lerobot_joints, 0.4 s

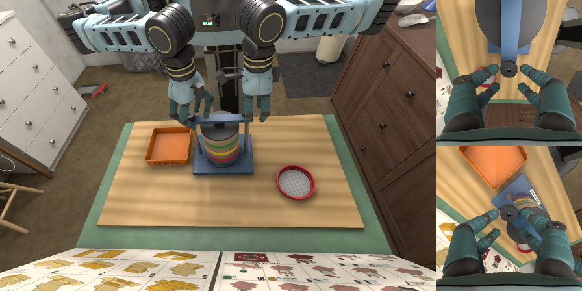R joints 94 27 -83 92 -86 98 104, 481 -74 1022, 0 0 -100, -78 62 0, 33, tips 19 -24 131, 19 25 131, -19 24 131, -19 -24 131. L joints 92 30 -80 96 -87 100 -111, 468 85 1021, 0 0 -100, -100 -3 0, 33, tips 19 25 131, 19 -24 131, -19 -24 131, -19 24 131. Torso joints 688. Base. Camera 853 37 1404, -58 -9 -81, -3 100 -9
{"right_j1.pos": 93.8, "right_j2.pos": 27.0, "right_j3.pos": -82.9, "right_j4.pos": 91.9, "right_j5.pos": -86.4, "right_j6.pos": 98.4, "right_j7.pos": 103.7, "right_grip.pos": 30, "right_thumb_x.pos": 18.7, "right_thumb_y.pos": -24.4, "right_thumb_z.pos": 130.8, "right_index_x.pos": 18.6, "right_index_y.pos": 25.0, "right_index_z.pos": 130.9, "right_middle_x.pos": -18.6, "right_middle_y.pos": 23.7, "right_middle_z.pos": 130.7, "right_ring_x.pos": -18.6, "right_ring_y.pos": -24.1, "right_ring_z.pos": 130.6, "left_j1.pos": 91.6, "left_j2.pos": 30.0, "left_j3.pos": -80.3, "left_j4.pos": 96.5, "left_j5.pos": -87.4, "left_j6.pos": 100.2, "left_j7.pos": -111.4, "left_grip.pos": 29, "left_thumb_x.pos": 18.6, "left_thumb_y.pos": 24.7, "left_thumb_z.pos": 130.9, "left_index_x.pos": 18.6, "left_index_y.pos": -24.4, "left_index_z.pos": 131.1, "left_middle_x.pos": -18.6, "left_middle_y.pos": -24.5, "left_middle_z.pos": 131.1, "left_ring_x.pos": -18.6, "left_ring_y.pos": 23.7, "left_ring_z.pos": 130.6, "t1.pos": 687.9, "forward.pos": 0.0, "left.pos": 0.0, "turn_left.pos": 0.0}

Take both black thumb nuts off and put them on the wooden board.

{"right_j1.pos": 94.1, "right_j2.pos": 28.5, "right_j3.pos": -83.5, "right_j4.pos": 91.3, "right_j5.pos": -86.3, "right_j6.pos": 98.2, "right_j7.pos": 148.3, "right_grip.pos": 19, "right_thumb_x.pos": 18.7, "right_thumb_y.pos": -22.4, "right_thumb_z.pos": 129.8, "right_index_x.pos": 18.6, "right_index_y.pos": 20.0, "right_index_z.pos": 129.9, "right_middle_x.pos": -18.6, "right_middle_y.pos": 19.7, "right_middle_z.pos": 129.6, "right_ring_x.pos": -18.6, "right_ring_y.pos": -20.1, "right_ring_z.pos": 129.6, "left_j1.pos": 91.2, "left_j2.pos": 27.6, "left_j3.pos": -79.8, "left_j4.pos": 92.1, "left_j5.pos": -88.4, "left_j6.pos": 100.8, "left_j7.pos": -159.9, "left_grip.pos": 18, "left_thumb_x.pos": 18.6, "left_thumb_y.pos": 21.7, "left_thumb_z.pos": 130.9, "left_index_x.pos": 18.6, "left_index_y.pos": -19.4, "left_index_z.pos": 130.1, "left_middle_x.pos": -18.6, "left_middle_y.pos": -19.5, "left_middle_z.pos": 130.1, "left_ring_x.pos": -18.6, "left_ring_y.pos": 19.7, "left_ring_z.pos": 130.6, "t1.pos": 687.9, "forward.pos": -0.1, "left.pos": -0.1, "turn_left.pos": 0.0}
